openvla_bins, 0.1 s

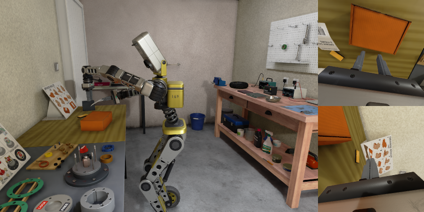R -452 -54 1692, -97 23 -6, -21 -94 -26, 0. L -506 -51 1512, 1 97 24, -3 24 -97, 35. Base. Camera 514, -1 -97 -24

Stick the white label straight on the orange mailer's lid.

136 133 111 128 132 128 0 128 128 128 128 128 128 81 128 128 128
